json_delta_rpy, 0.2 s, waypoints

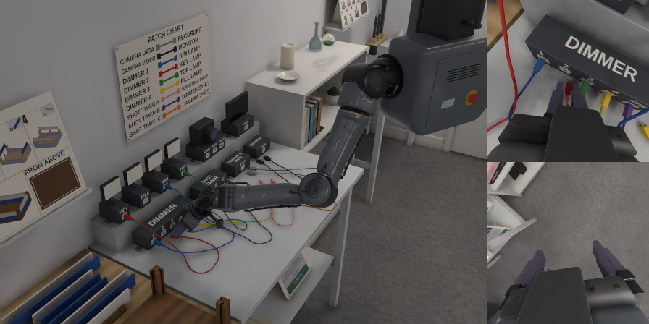R 448 -489 176, 0 0 -100, 0 -100 0, 94. L 319 753 32, 43 48 -76, 75 -66 0, 20. Base. Camera -1008 1194 1126, 76 -40 -51, -47 -88 0

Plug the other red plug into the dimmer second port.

{"right": {"position": {"x": 0.0, "y": -0.1, "z": 0.1}}, "left": {"position": {"x": 0.3, "y": 0.4, "z": -5.3}, "rotation": {"roll": 0.0, "pitch": 0.0, "yaw": 0.5}}}
